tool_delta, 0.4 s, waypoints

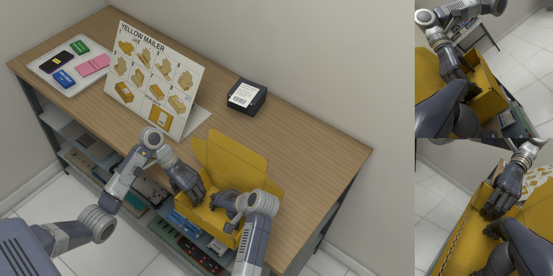R 54 1125 592, 0 100 1, -71 -1 71, 82, tips 15 -2 125, 21 94 126, 4 96 125, -12 96 122, -27 97 106. L -70 1120 660, 9 99 -6, -80 11 59, 64, tips 15 -7 124, 21 -87 125, 4 -87 125, -13 -88 122, -27 -89 109. Base. Camera 2011, 0 78 63, 100 0 0

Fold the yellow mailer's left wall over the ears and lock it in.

R501497513501501500484t500508501i500496500m500498501r500500500l500500500 L499501499504500500498t500500500i500503500m500501500r500501500l500499500 B500500500
